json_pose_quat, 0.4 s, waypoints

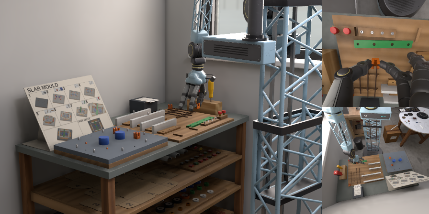R 620 -180 965, 1 0 -100, -21 98 0, 15, tips 0 -20 175, 30 95 176, 0 18 177, -30 102 174. Base. Camera -1215 1608 1543, 74 -63 -23, -64 -76 -1
{"arm": {"position": [0.620, -0.180, 0.965], "rotation": [0.006, -0.106, 0.994, 0.001], "gripper": 0.015, "thumb": [0.000, -0.020, 0.175], "index": [0.030, 0.095, 0.176], "middle": [0.000, 0.018, 0.177], "ring": [-0.030, 0.102, 0.174]}, "base": [0.000, 0.000, 0.000]}

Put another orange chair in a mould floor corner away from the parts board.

{"arm": {"position": [0.584, -0.032, 0.968], "rotation": [0.003, -0.105, 0.994, 0.004], "gripper": 0.000, "thumb": [0.000, -0.003, 0.168], "middle": [0.000, -0.008, 0.165], "ring": [-0.030, 0.108, 0.170]}}
